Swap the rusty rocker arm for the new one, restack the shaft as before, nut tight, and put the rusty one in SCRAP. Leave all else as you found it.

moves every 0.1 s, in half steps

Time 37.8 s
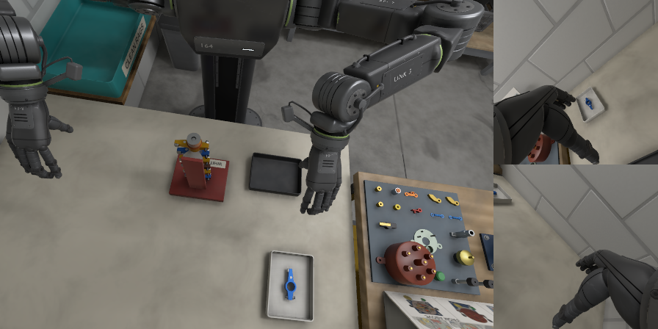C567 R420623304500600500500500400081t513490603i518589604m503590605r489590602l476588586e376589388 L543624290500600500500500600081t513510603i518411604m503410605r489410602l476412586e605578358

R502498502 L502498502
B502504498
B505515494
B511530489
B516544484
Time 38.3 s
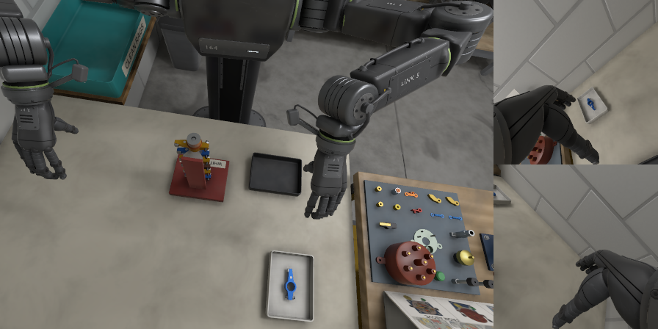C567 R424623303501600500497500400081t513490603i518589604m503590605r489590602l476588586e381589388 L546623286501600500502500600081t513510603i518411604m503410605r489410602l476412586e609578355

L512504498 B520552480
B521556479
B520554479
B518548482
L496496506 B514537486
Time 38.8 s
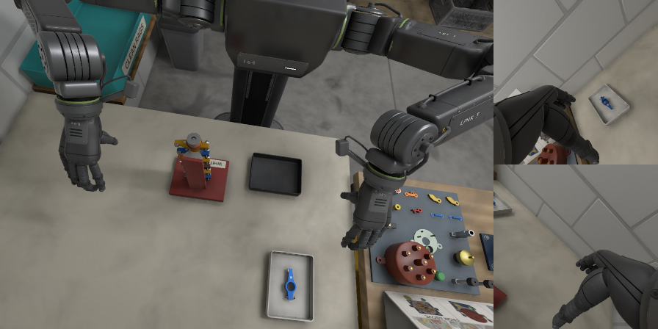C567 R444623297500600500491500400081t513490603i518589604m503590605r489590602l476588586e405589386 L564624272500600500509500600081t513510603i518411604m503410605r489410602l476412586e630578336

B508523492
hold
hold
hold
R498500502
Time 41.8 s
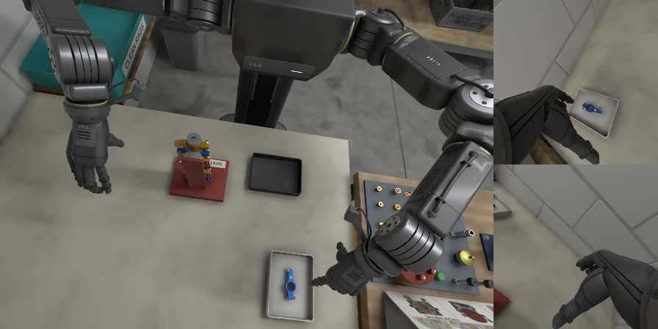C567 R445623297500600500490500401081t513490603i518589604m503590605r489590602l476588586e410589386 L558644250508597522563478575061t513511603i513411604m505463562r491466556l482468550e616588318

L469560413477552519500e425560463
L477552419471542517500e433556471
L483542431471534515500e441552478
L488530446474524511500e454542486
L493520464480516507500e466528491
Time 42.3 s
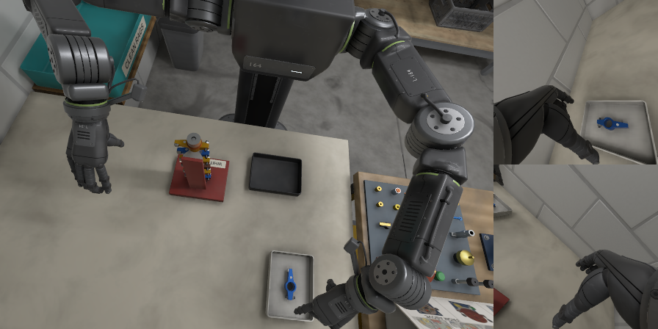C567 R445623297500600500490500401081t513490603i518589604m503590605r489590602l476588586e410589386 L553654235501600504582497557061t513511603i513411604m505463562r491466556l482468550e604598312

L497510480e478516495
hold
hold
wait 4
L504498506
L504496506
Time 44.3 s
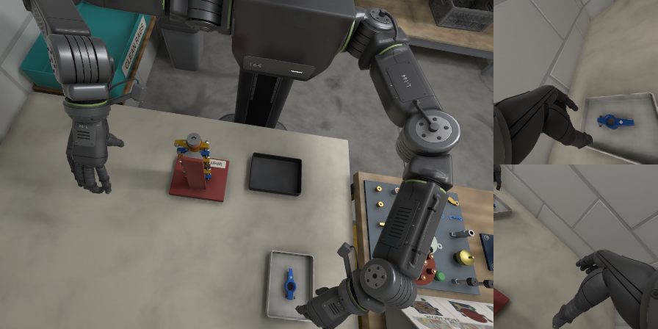C567 R445623297500600500490500401081t513490603i518589604m503590605r489590602l476588586e410589386 L553662233500600500583500556029t513490606i513433607m505463561r492466555l482467549e602604311

L502530502t501480496i502519496m500500498r500500499l500500499
L502530502t500503499i500498499m500500501r500500501l500500501
L502530502t500505499i499495499m500500501r500500501l500500501
L502530504t500506500i499492500r500500501
L502530504498500500500t500499499
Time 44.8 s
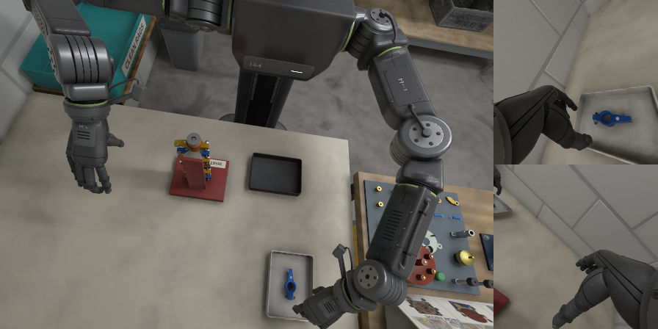C567 R445623297500600500490500401081t513490603i518589604m503590605r489590602l476588586e410589386 L553668233500600501583500556032t513492605i513430606m505463562r492466556l482467550e601608311

L502530502t500499500i500502500
L502528502t500498500i500501500
L502526502t500488499i500510499m500500499r500500499l500500499
L502518502t500498500i500502500m500501500r500501500l501500500
Lt500487498i501513498m500500499r500500499l500500499
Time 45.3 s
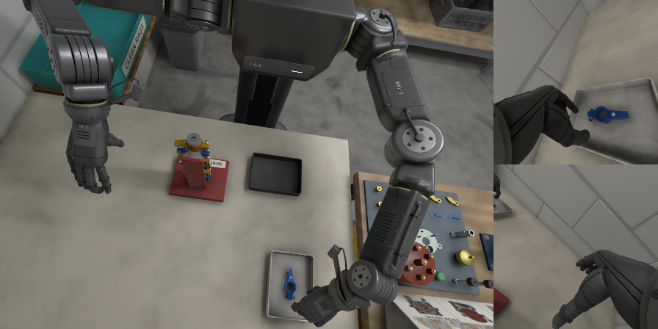C567 R445623297500600500490500401081t513490603i518589604m503590605r489590602l476588586e410589386 L553674233500600500583500556019t513483604i513438605m505463562r492466555l482467550e600612311

L502504504t500504500i500496500m500500501r500500501l500500501
hold
hold
hold
Lr500500499
hold
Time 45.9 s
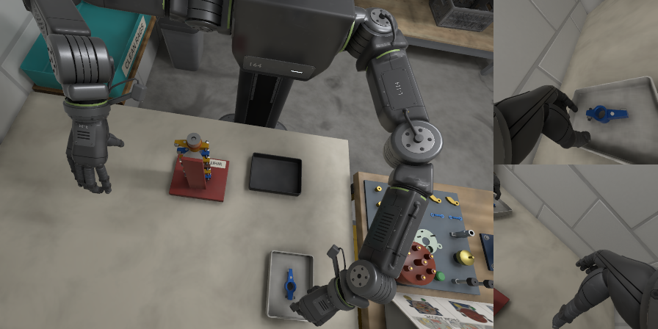C567 R445623297500600500490500401081t513490603i518589604m503590605r489590602l476588586e410589386 L553675233500600500583500556025t513486604i513434605m505463563r492466556l482467551e600612311

hold
L491502518
L481508531e516488501
L472520541e518488503
L475528539502502502500e508494502
L483534529
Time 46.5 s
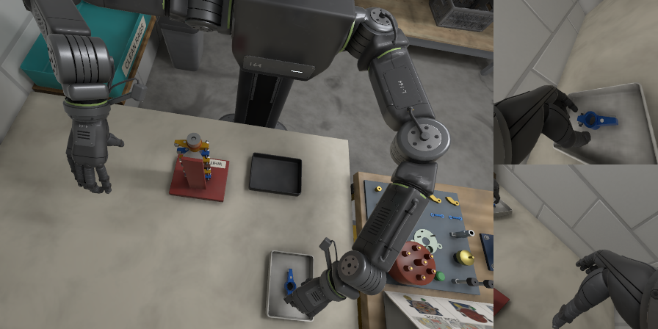C567 R445623297500600500490500401081t513490603i518589604m503590605r489590602l476588586e410589386 L549677238500600500583500555025t513487604i513434605m505463563r492466555l482467551e603610312

L491536518
L498526508500500500500
hold
hold
Lt500497500i500502500
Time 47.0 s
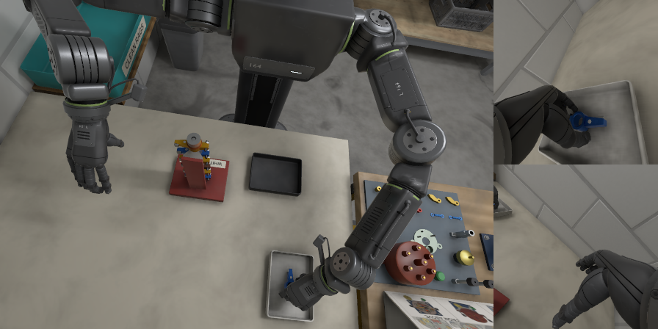C567 R445623297500600500490500401081t513490603i518589604m503590605r489590602l476588586e410590386 L548682240500600500583500555025t513487604i513434605m505463563r492466555l482467551e602612312

Lt500492500i500508500
Lt500488500i500512500
Lt500489500i500511500
Lt500498500i500502500m500500499l501500499
Lt500494498i501507498m500500498r500500498l501500498
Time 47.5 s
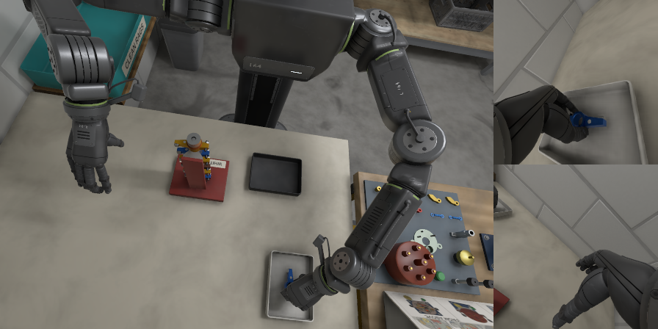C567 R445623297500600500490500401081t513490603i518589604m503590605r489590602l476588586e410590386 L548682240500600500583500555014t513479605i512442606m505464562r492466555l482467550e602612312

Lt501488496i502512496m500500497
Lt501487496i502513496r500500497l500500498
L502496502t501484496i502514496m500500497l500500498
L502484502r500500498
L502466504m500500497r500500498l501500498
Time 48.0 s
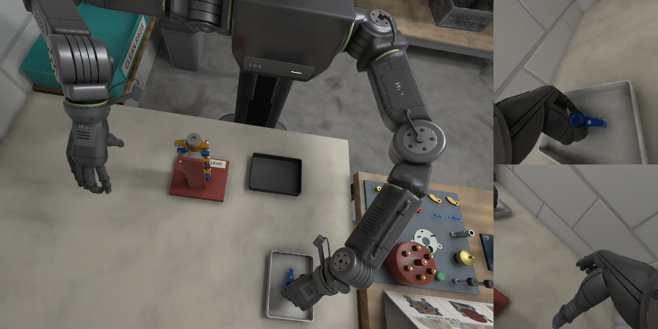C567 R445623297500600500490500401081t513490603i518589604m503590605r489590602l476588586e410590386 L548682240500600500583500555013t512478604i513443605m505463558r492466552l482467547e602611312

L498446510500492500500t502485496r500500498
L495432520500484500500
L487438532500472500500m500500498r500500498l500500498
L482452543500464500500e504404510
L478472551500456500500e484402511
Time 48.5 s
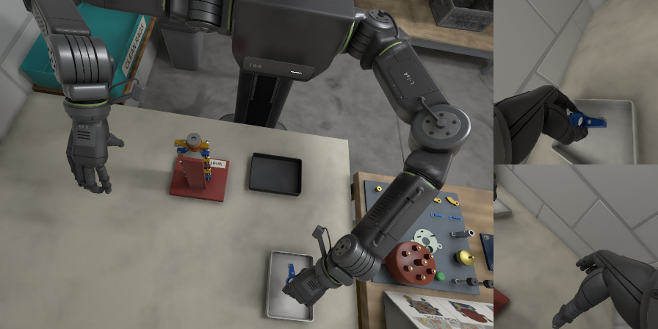C567 R445623297500600500490500401081t513490603i518589604m503590605r489590602l476588586e410590386 L546671243500600500576500565013t513478604i513443605m505463555r492467549l482467545e605598313

L478482553500454502500m500500498r500499499l500499499e460398512
L478488555502452502500e443404516
L480490555502452502500e447422516
L480492557502450500500m500499499r500499499l500499499e460446512
L478492555502450500500e482470509
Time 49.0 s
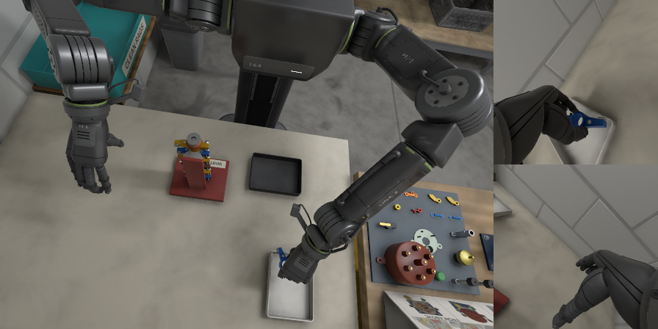C567 R445623297500600500490500401081t513490603i518589604m503590605r489590602l476588586e410589386 L542669253500600500555500584013t513478604i513443605m505463553r492466548l482466544e597580316

L478494553500450502500e496492502
L478494551500450502500e502506498
L478496551498452502500r499499499e502516494
L476498551498452500500e496522492
L478502553500452500500e490528490
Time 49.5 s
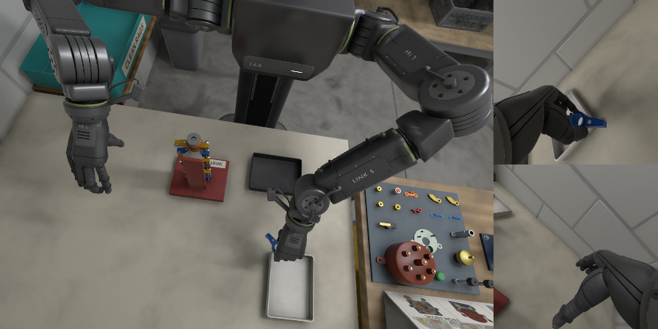C567 R445623297500600500490500401081t513490603i518589604m503590605r489590602l476588586e410589386 L538668263500600500523500597013t513478604i513443605m505462553r492465547l482465543e597580316

L478504553500452500500e484532487
L478506553500452500500e480534487
L478506553500452500500e474536487
L478508551500452500500e464532489
L478510551500452500500
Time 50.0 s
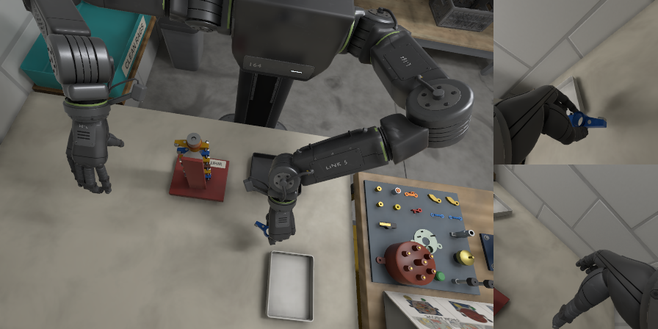C567 R445623297500600500490500401081t513490603i518589604m503590605r489590602l476588586e410589386 L532669274500600500486500599013t513478604i513443605m505462553r491464547l482465543e593586313

L478510553500452500500
L478512553502452500500e436506500
L478514553502452500500e428496505
L480516551500454500500e422488511
L484524541500462500500e428494511
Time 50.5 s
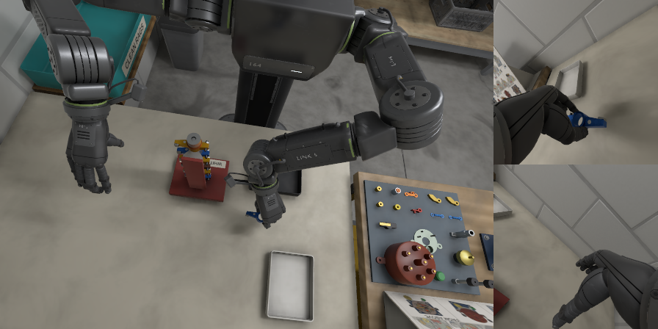C567 R445623297500600500490500401081t513490603i518589604m503590605r489590602l476588586e410589385 L528672283500600500458500591013t513478604i513443605m505462553r491464547l482465543e580587313

L489530530500474500500e446504508
L495526516
L500514508500494500500
L502504502500498500500
hold
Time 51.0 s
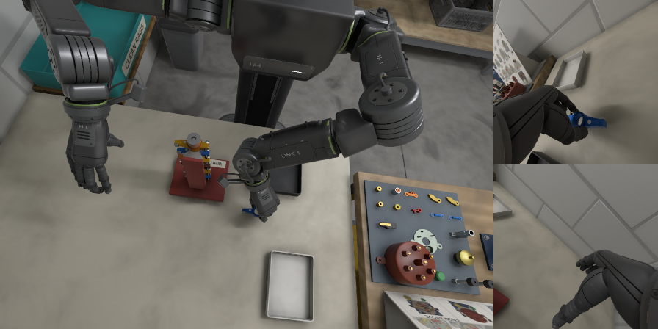C567 R445623297500600500490500401081t513490603i518589604m503590605r489590602l476588586e411589385 L526677288500600500444500583013t513478604i513443605m505462553r491464547l482465543e574588314

hold
L502516502498496502500e500524494
L502532502498492504500t503485496
L502542502
L502538502t502488497i501511497e498544492
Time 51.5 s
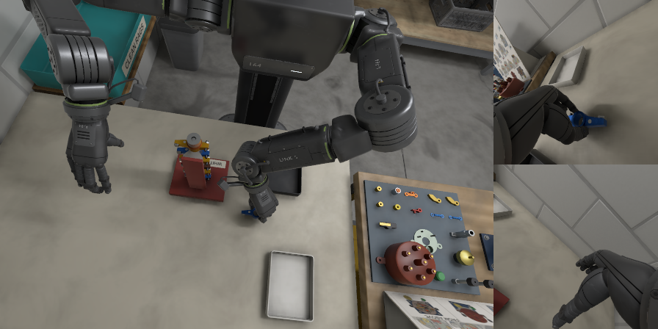C567 R445623297500600500490500401081t513490603i518589604m503590605r489590602l476588586e410589385 L526681288498600499442500581013t514478604i513443605m505462553r491464547l482465543e573592314

L502524500t500496499i500504499
L502512502t499500500i500499500
Lt499501500
Lt499502500i500498500
Lt499503500i500498500
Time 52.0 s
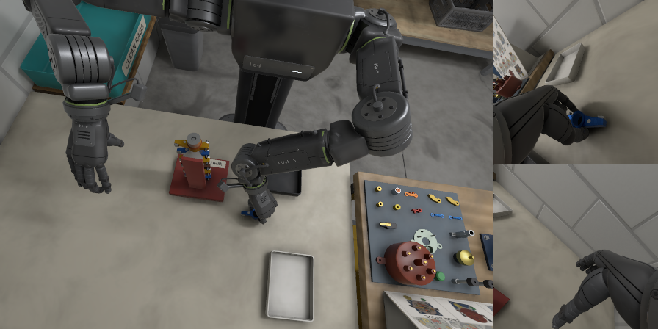C567 R445623297500600500490500401081t513490603i518589604m503590605r489590602l476588586e411589385 L526684288498600499442500581017t513480604i513440605m505462553r491464547l482465543e574595313

Lt499507500i500494500m500500501r500501501l500500501
Lm500501505r500502503l500500502
Lm500500505r500501505l500501503
Lm500500505l500501503
Lm500500505r500500502
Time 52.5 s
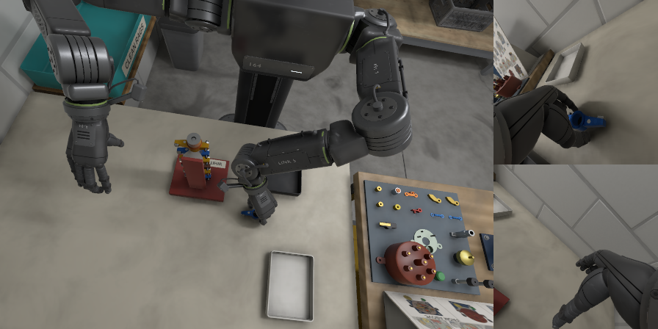C567 R445623297500600500490500401081t513490603i518589604m503590605r489590602l476588586e411589385 L526684288498600499442500581025t512487605i513435605m505463558r491466551l481466546e574595313

Lr500499503
Ll501502503
Lm500500501r500500502l501501503
Lm500500501r500500501
Lr500501501
hold
Rm500499500
Ri498500500m500487500r500493501l500499501 Lr500500501
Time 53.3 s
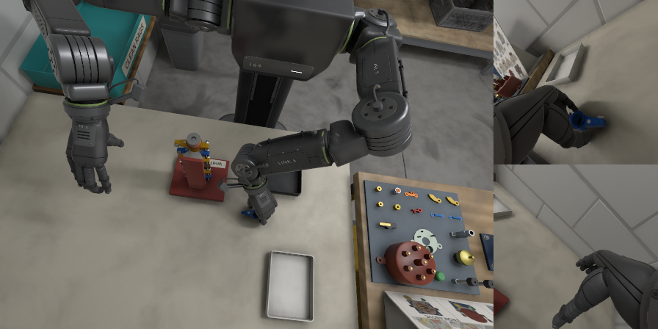C567 R445623297500600500490500401081t513490603i518589604m503590605r489590602l476588586e411589385 L526684288498600499442500581026t512487605i513435605m505463562r491466555l482467550e574595313

Ri497500500m500460488r500468497l501483506
Ri496500500m501453471r501447475l505456499
Ri497500500m502464460r502454458l506447476
Rm502484469r502476461l504464460
Ri499500500r501495479l502487468
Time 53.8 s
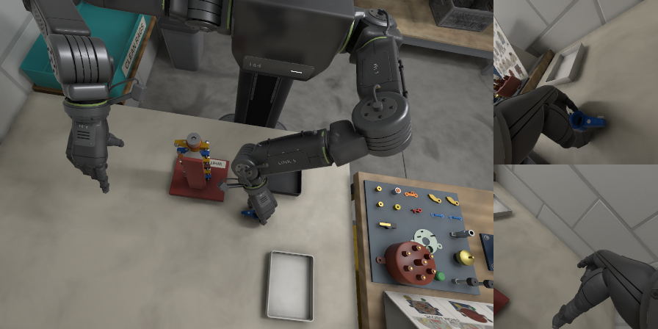C567 R445623297500600500490500401062t513490603i514589604m505539572r491535571l482536576e411589385 L526684288498600499442500581026t512487605i513435605m505463562r491466556l482467550e574595313

Rm500499495r500500491l500500485
Rr500500495l500501495
Rm500500499r500500498l500501497 L502488500
Rr500500499 L502470500498498500500e500478504
Rt500501500i500499500 L500450496498506500500e506460506
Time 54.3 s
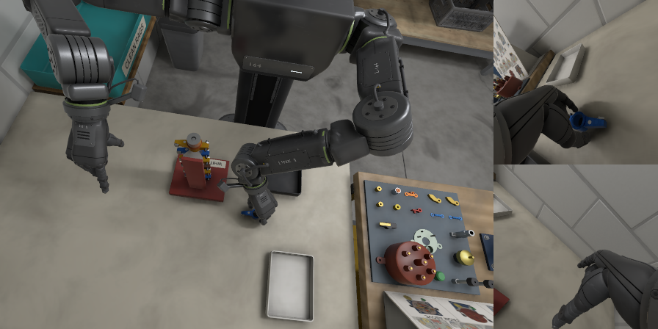C567 R445623297500600500490500401061t513489603i513589604m505537563r492533556l482533551e411589385 L526682288498600499441500581026t512487605i513435605m505463562r491466556l482467550e574594313

Rt500516504i500485504m500500499r500501498l500500499 L500434490498516500500e514446509
Rt500502501i500499501m500501500r500500499 L501428484500530498500e526444509
Rt500504500i500496500m500500501 L501432478500538498500e534446509
Rt500501499i500500499m500500501 L499438476500544498500
Ri500498499 L499442474500546498500
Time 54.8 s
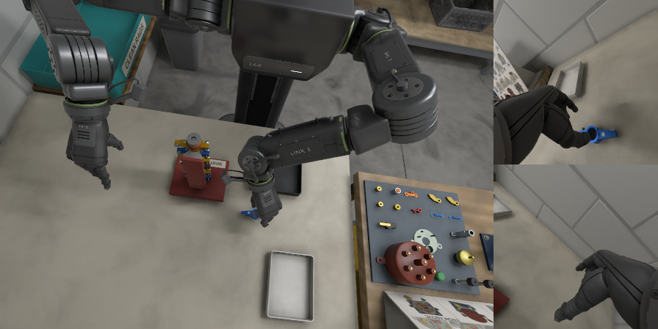C567 R445623297500600500490500401049t513497605i513580607m505537563r492533555l482533550e410589385 L525670284499600499457501590026t512487605i513435605m505463562r491466556l482467550e579584315

Rt500504500i500495499 L499442474500548498500
Rt500504500i500496499 L499442474500548500500
Rt500509500i500496498 L501442472500548500500e558486502
Rt500504500i500496499 L501442472500548500500e562502498
Rt500507500i500492500 L501446474500544498500e560508498
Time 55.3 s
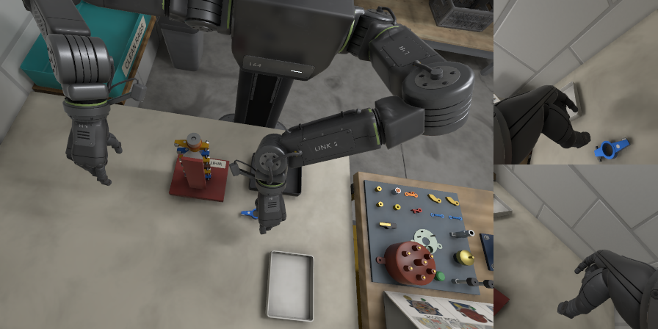C567 R445623297500600500490500401038t513504605i513573606m505537563r492533555l482533550e410589385 L525660279500600499486500599026t512487605i513435605m505463562r491466556l482467550e589579316

Rt500503500i500495500 L501452476500540500500e548506500
Ri500496500 L501462484500530500500e532498503
Rt500503500
Rt500503500 L500488498
Rt500504500
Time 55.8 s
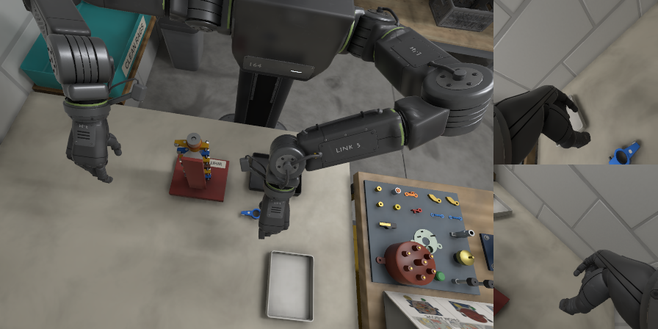C567 R445623297500600500490500401029t513510605i513567606m505537563r492533555l482533550e410589386 L525652275500600500509500600026t512487605i513435605m505463562r491466556l482467550e596579316

Rt501511499i501488498m500500498r500501499
Rt501524495i502475494m500500497r500500498l501500498
Rt499499500i499502500m500499500r500500501l501500500
Rt499492501m500500501r500500501l500500501
R504498502
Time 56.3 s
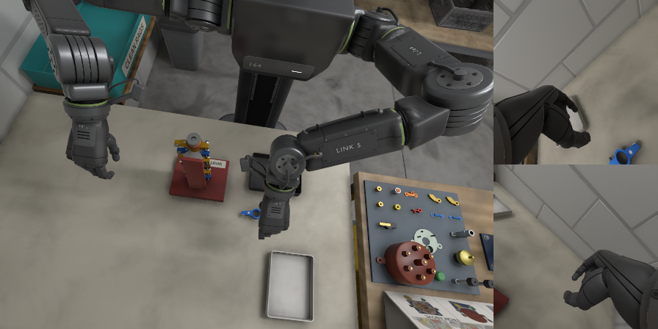C567 R445623297500600500490500401018t512518604i513560605m505536562r492533555l482533549e410589385 L525652275500600500509500600026t512487605i513435605m505463562r491466556l482467550e596579316

R504496504 L502500502500502500500
hold
hold
R504498502 L504498502
hold
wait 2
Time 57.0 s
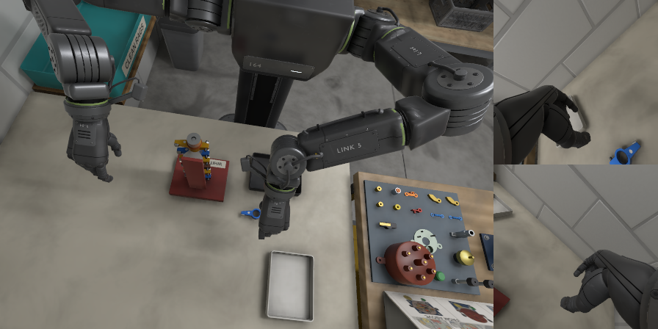C567 R446623297500600500490500401026t512512605i512566605m505537562r492534555l482533550e410589385 L525652275500600500510500600026t512487605i513435605m505463562r491466556l482467550e596579316

R502492502e500492498 L502494502e498496498
R502484502e500484498 L502484502e496486498
R502470502e500470498 L502470502e496474498
R502458502e500458498 L502458502e498462500
R502444502e502448498 L502444502e498452500
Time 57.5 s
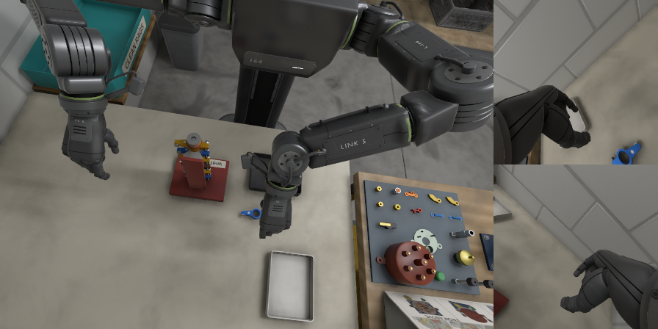C567 R446619297500600500490500401026t512512605i512566605m505537562r492534555l482533550e410586385 L525648275500600500510500600026t512487605i513435605m505463562r491466556l482467550e596575316

R502432502e502442496 L502434500e500444502
R504432502e502440496 L502432500e500442502
R504438502e502442498 L502440502e498446500
R502444502e500446498 L502444502e498448500
R502448502e500448498 L502448502e498450498
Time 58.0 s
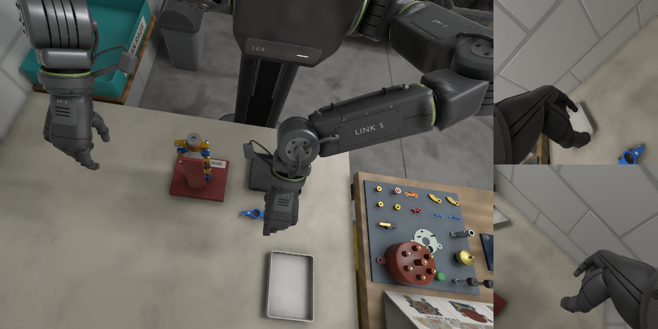C567 R446606297500600500490500401026t512512605i512566605m505537562r492534555l482533550e411574385 L525635275500600500510500600026t512487605i513435605m505463562r491466556l482467550e596564317

R502446502e500446498 L502446502e498448498
R502442502e500442498 L502444502e498446498
R502440502e500440498 L504442502e498444498
R502438502e500438498 L504440502e498442498
R502438504e500438498 L504440502e498442498
